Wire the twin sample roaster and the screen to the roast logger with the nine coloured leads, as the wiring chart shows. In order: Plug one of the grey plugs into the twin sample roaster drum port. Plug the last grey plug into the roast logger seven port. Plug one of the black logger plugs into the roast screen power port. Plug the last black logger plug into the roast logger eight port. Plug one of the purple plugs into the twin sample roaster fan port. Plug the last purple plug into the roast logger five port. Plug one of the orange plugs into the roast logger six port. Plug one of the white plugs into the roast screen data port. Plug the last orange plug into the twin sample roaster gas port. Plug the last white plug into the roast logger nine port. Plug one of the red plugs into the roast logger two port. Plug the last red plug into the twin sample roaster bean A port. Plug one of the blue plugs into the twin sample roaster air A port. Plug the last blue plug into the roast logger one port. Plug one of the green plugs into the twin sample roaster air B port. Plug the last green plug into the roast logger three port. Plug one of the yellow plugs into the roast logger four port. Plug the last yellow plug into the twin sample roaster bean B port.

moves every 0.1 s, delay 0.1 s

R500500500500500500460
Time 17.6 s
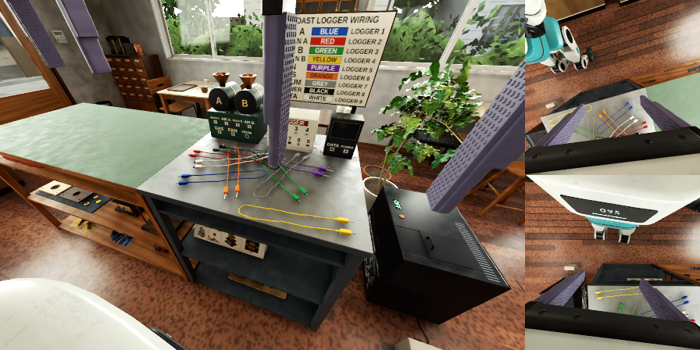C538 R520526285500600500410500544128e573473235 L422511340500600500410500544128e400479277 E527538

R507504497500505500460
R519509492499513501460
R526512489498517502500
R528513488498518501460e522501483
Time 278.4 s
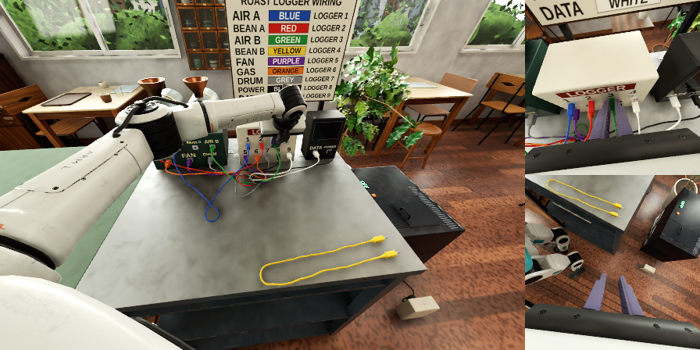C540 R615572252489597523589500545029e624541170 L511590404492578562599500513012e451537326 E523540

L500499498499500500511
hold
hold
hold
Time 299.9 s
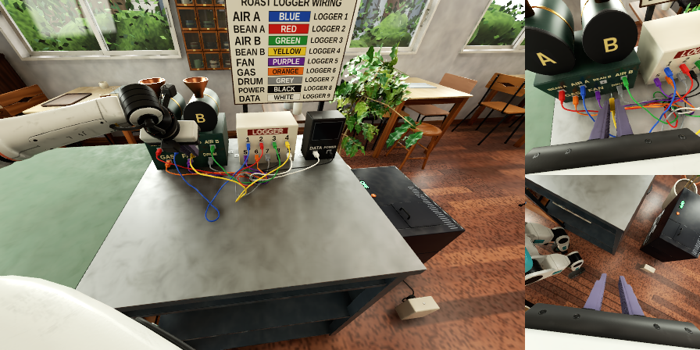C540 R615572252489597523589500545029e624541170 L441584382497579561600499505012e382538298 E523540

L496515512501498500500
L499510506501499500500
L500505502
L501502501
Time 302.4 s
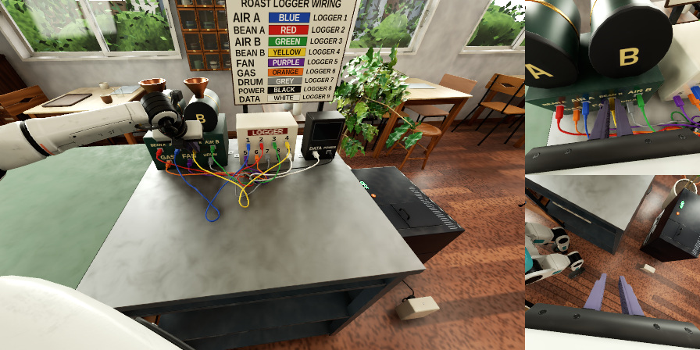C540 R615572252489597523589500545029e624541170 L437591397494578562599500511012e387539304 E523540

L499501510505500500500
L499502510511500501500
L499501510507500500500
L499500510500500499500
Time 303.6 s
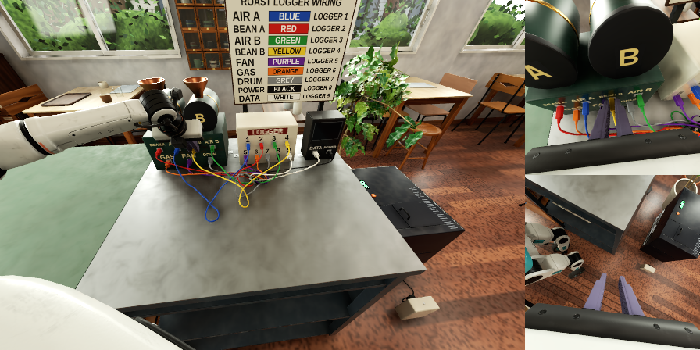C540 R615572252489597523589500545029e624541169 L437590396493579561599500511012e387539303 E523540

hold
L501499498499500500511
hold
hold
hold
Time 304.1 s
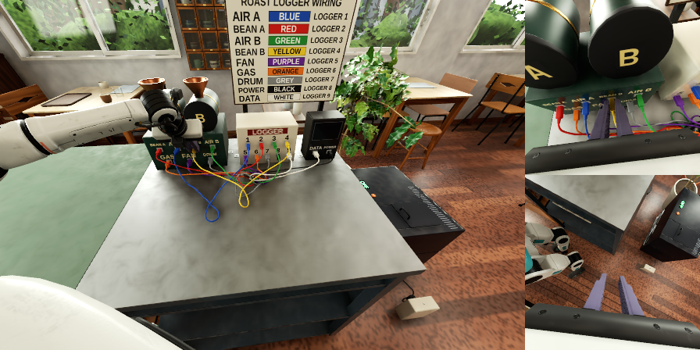C540 R615572252489597523589500545029e624541169 L437590396493579561599500511013e387539304 E523540

hold
hold
hold
hold
L501489491
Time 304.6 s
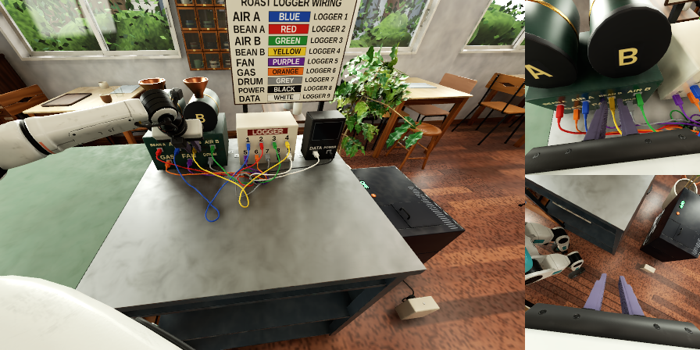C540 R615572252489597523589500545029e624541170 L437590396493579561599500511023e387539304 E523540

L503479481498500499500
L508479474492500499500
L513485472486500499500
L515491480486500499500
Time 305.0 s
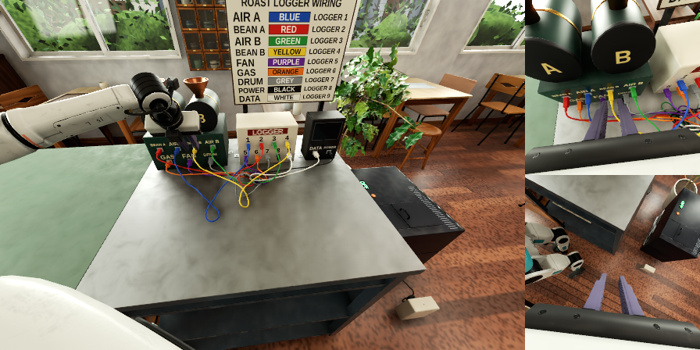C540 R615572252489597523589500545029e624541170 L440583387494584554599500511023e386537303 E523540

L512494489490500499500
L508496494494500499500
L504498497497500500500
L502499499
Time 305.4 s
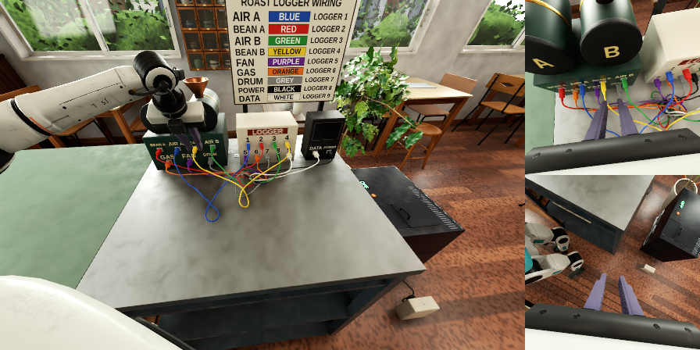C540 R615572252489597523589500545029e624541170 L444580382496590543599500511023e390535307 E523540

L501500500499500500500
hold
hold
hold
L515500496500501500500e505496504
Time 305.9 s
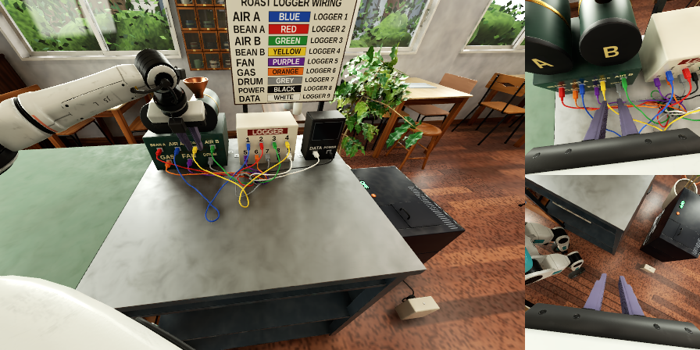C540 R615572252489597523589500545029e624541170 L445580382495591542599500511023e391535307 E523540

L531500494500502500500
L543499497500503500500
L550500500500504500500
L552501503500504500500
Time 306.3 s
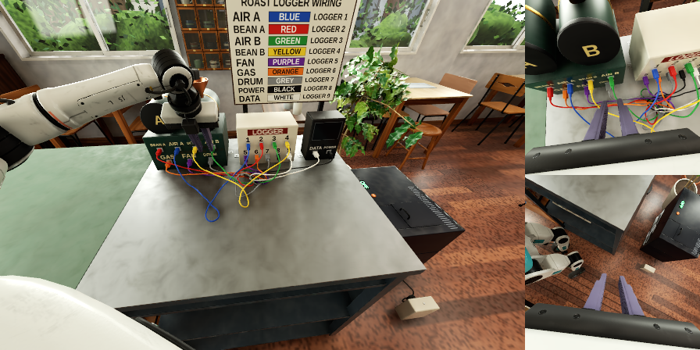C540 R615572252489597523589500545029e624541170 L457580381497591542600500508023e397533312 E523540

L553500504500504500500
L553500505500504500500
L553500506501504500500
L553500506501504499500e544494513
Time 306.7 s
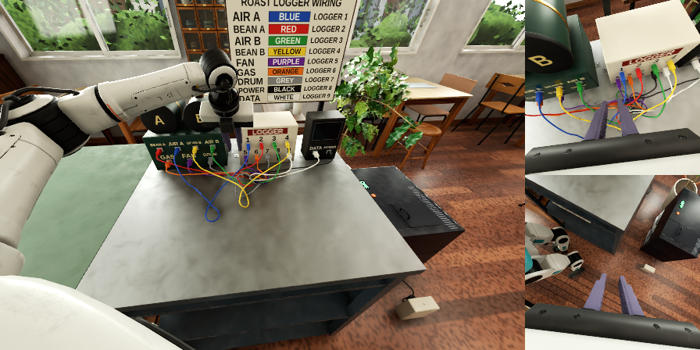C540 R615572252489597523589500545029e624541170 L480580382499591542600501502023e415532322 E523540

L553500505500504499500
L553499506500505500500
L553500506501505500500
L553500507501504499500
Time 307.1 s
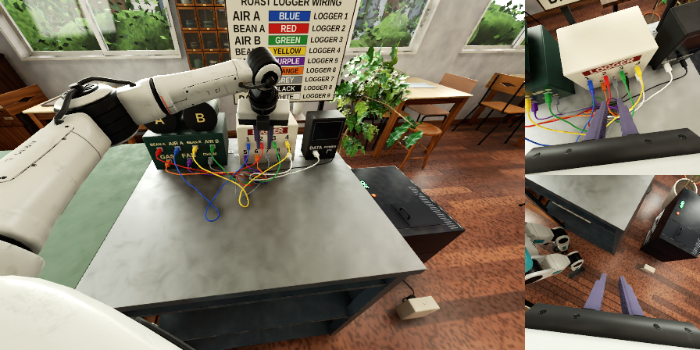C540 R615572252489597523589500545029e624540170 L504580385501591541600501495023e435530326 E523540

L553500508501504499500
L553500509501504499500
L550500510501504500500
L541499511501504500500
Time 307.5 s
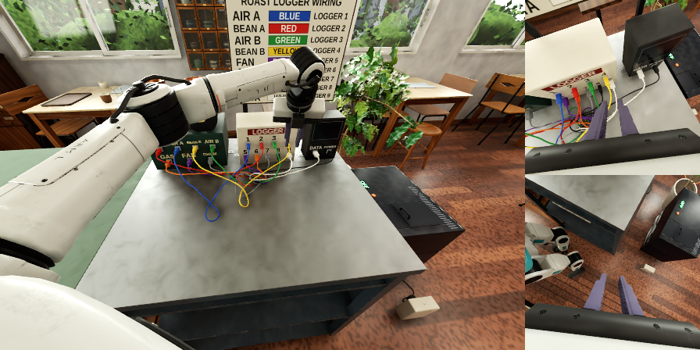C540 R615572252489597523589500545029e624540170 L527580388504591541599500490023e460529325 E523540

L530499511501503499500
L516499509
L506499505
L502499503
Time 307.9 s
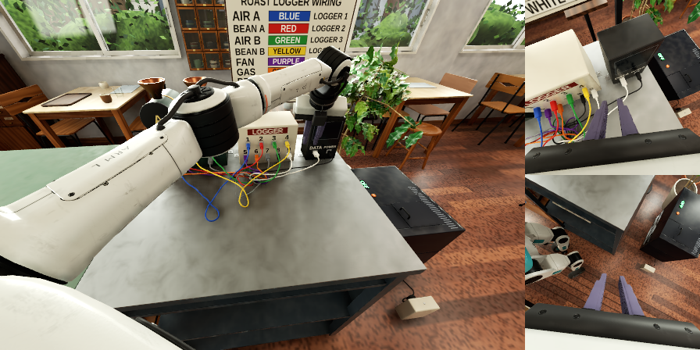C540 R615572252489597523589500545029e624540170 L541580392506591541599500486023e480529317 E523540

hold
hold
hold
hold
hold
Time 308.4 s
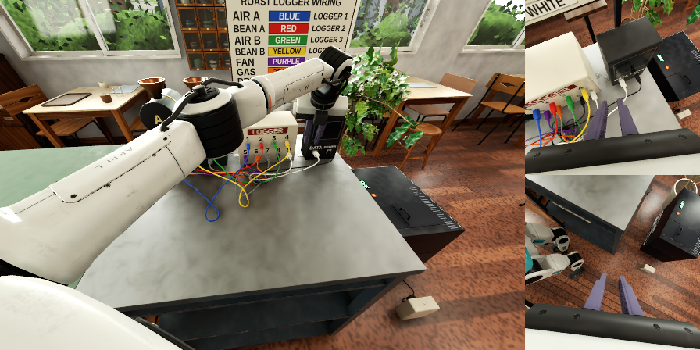C540 R615572252489597523589500545029e624540170 L542579393506591542599500485023e481529316 E523540

L490500494500501500500
L480500488499502500500
L470500484499502500500
L464500478498502500500
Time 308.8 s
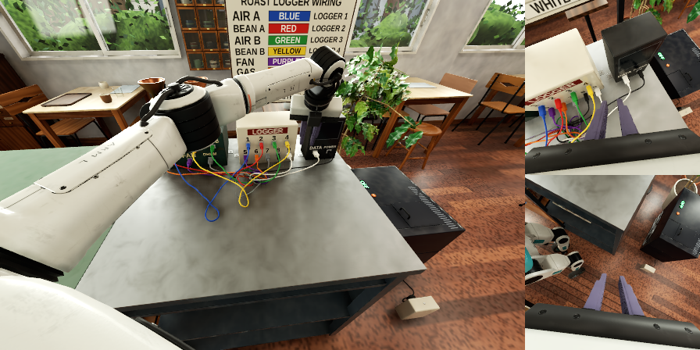C540 R615572252489597523589500545029e624541170 L536579390507591542599500484023e471529321 E523540

L458499473498502501500
L454498472497503501500
L453498472497503500506
L453498471497502500500
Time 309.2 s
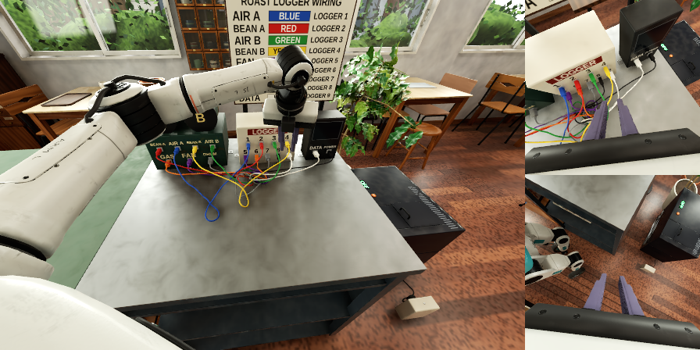C540 R615572252488597523589500545029e624541170 L517578378509591540598500479023e445530327 E523540

L454498470497502501500
L454498471497503501500
L453498471497503501500
L453498472498503501500
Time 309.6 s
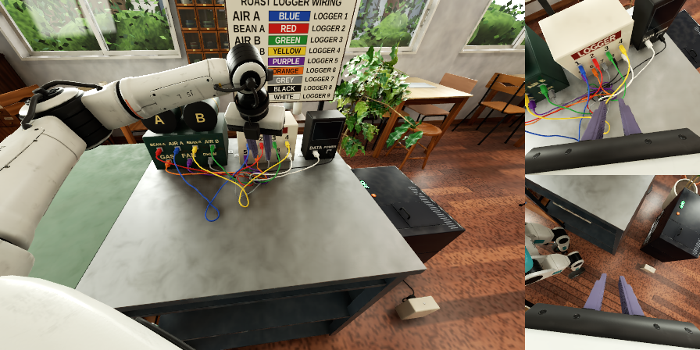C540 R615572252488597523589500545029e624541170 L497577366510592538597499475029e422531324 E523540

L453499471498503502500
L453498471497503502500e456500476
L453498472497502501500e457500472
L454498471497502501500e457502468
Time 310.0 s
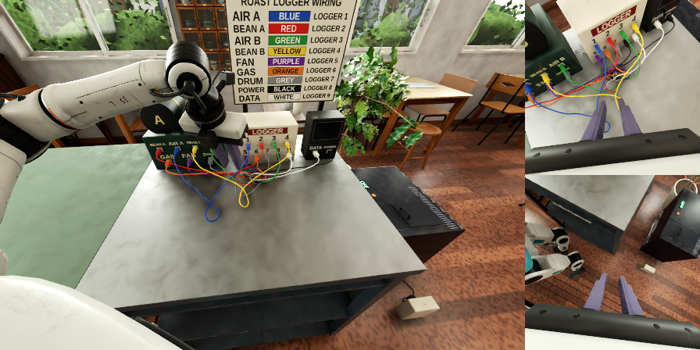C540 R615572252488597523589500545029e624541170 L477577353511593535596500471029e401532315 E523540

L454498471497503501500
L453497472498503501500
L453497472498503501500
L453498471498503501500
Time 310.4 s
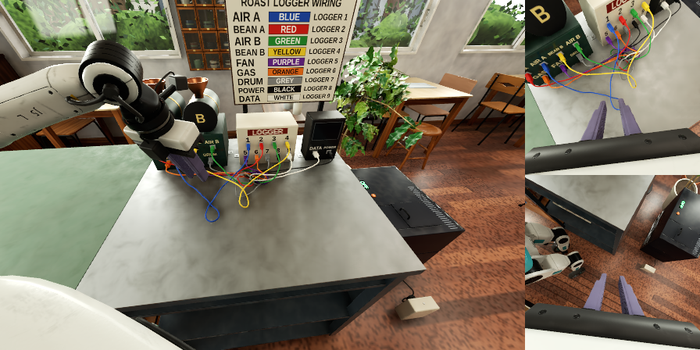C540 R615572252488597523589500545029e624541170 L456576340512594533594500467029e382534298 E523540

L453497471498503501500
L454497471498502501500
L454498472497502501500e483512444
L453498472497503501500e487516443
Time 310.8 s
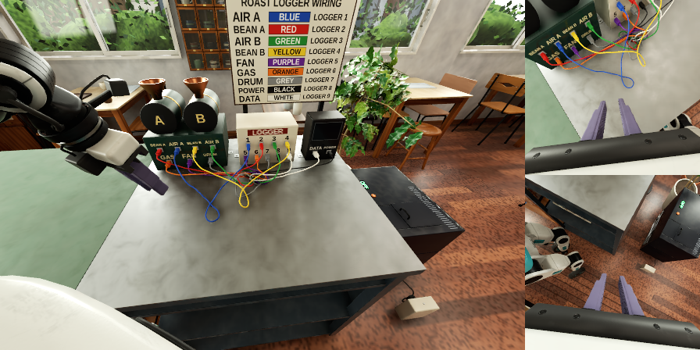C540 R615572252489597523589500545029e624541170 L436575328512594531593500463029e369537274 E523540

L453497471498503501500e493516443
L454497471498503501500e498516446
L454498471498503501500e503508445
L454498472498503501500e506498440
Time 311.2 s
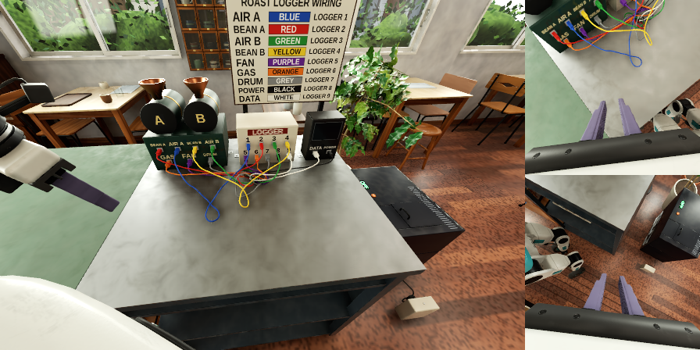C540 R615572252489597523589500545029e624541170 L416574315513595528591499459029e365544248 E523540

L453497472498503501500e510497448
L453497472498503502500e511506459
L454498472e512511468
L454498472498502501500
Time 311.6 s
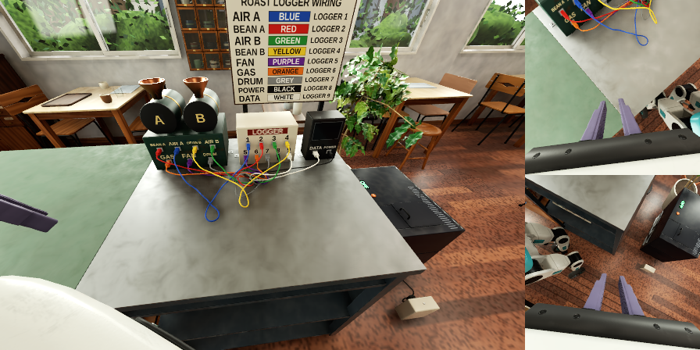C540 R615572252489597523589500545029e624540170 L395572302513596525589500455029e369545225 E523540

L456498473498503501500
L463499478
L474500484499501501500
L487500492
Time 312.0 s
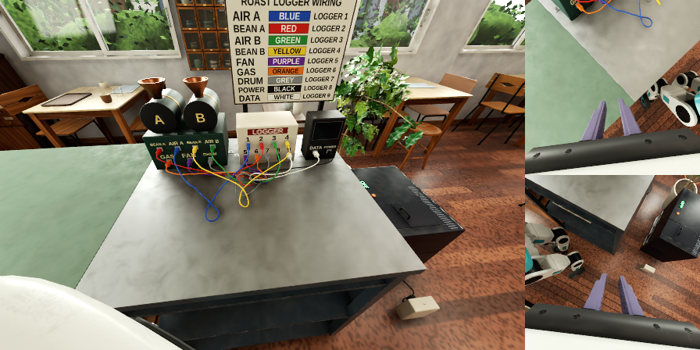C540 R615572252489597523589500545029e624541170 L377571292514596524588499452029e374548214 E523540

hold
hold
hold
hold
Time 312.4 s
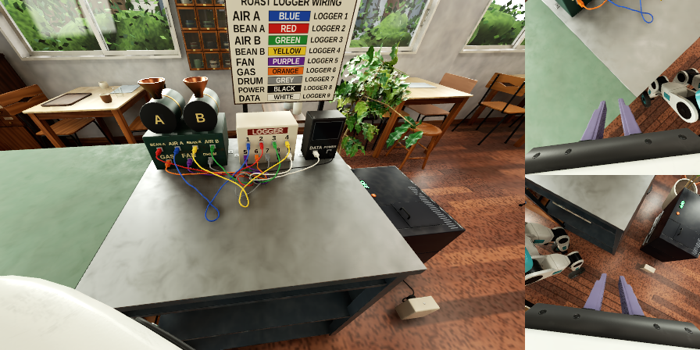C540 R615572252489597523589500545029e624540170 L376571290513596523588500452029e375548213 E523540

hold
hold
hold
hold
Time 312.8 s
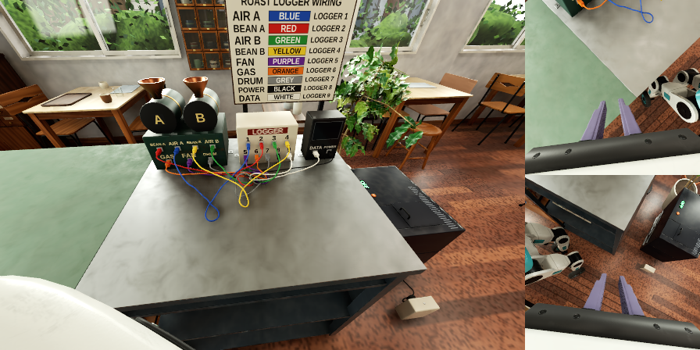C540 R615572252489597523589500545029e624540170 L376571290513597523588500452029e375548213 E523540

hold
hold
hold
hold
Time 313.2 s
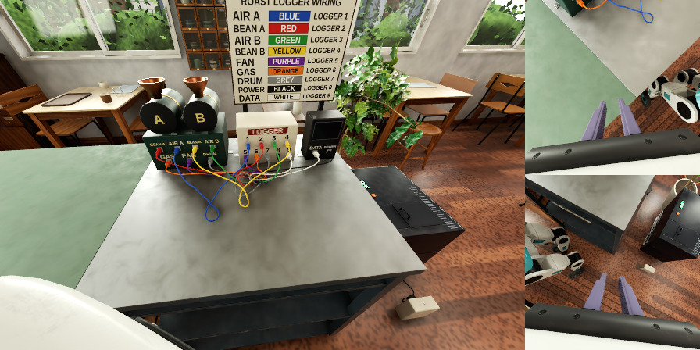C540 R615572252489597523589500545029e624540170 L376571290513597523588500452029e375548213 E523540

done
